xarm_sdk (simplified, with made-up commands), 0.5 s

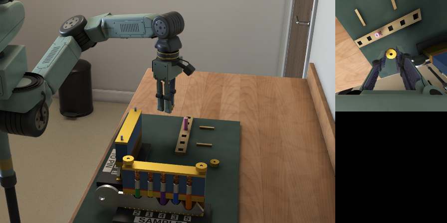R 631 116 117, 1 0 -100, -53 -85 -1, 24. Base. Camera 616 -1220 744, 1 90 -44, 100 0 2
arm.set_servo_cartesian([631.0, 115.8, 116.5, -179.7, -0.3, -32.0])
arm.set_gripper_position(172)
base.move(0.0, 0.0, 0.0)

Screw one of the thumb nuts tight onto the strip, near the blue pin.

arm.set_servo_cartesian([566.6, 44.1, 183.1, -180.2, -0.2, -41.3])
arm.set_gripper_position(119)
base.move(-0.1, 0.1, 0.0)
